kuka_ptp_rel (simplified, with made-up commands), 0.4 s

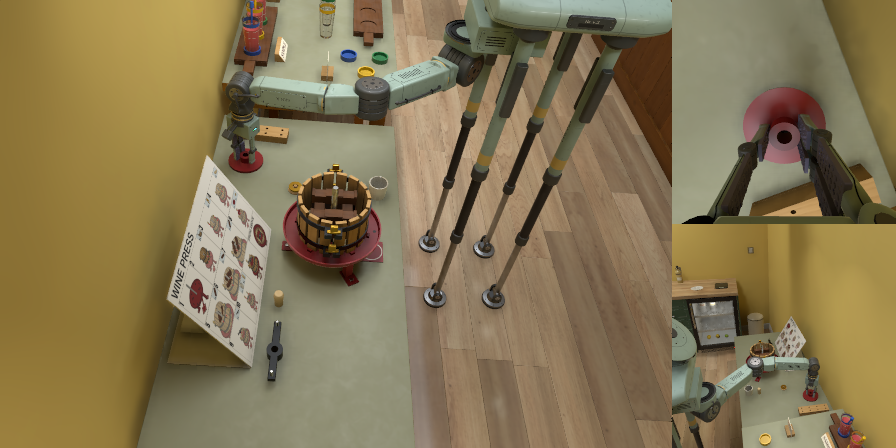R joints -46 93 96 57 84 87 -71, 859 204 28, 0 0 -100, 87 -50 0, 34. Torso joints 617. Base. Camera 615 1498 1180, -3 -67 -74, -100 -3 6

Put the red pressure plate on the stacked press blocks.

PTP_REL {A1 -1.78, A2 3.70, A3 -1.95, A4 1.16, A5 -2.03, A6 3.45, A7 0.52}
GRIP(0.0)
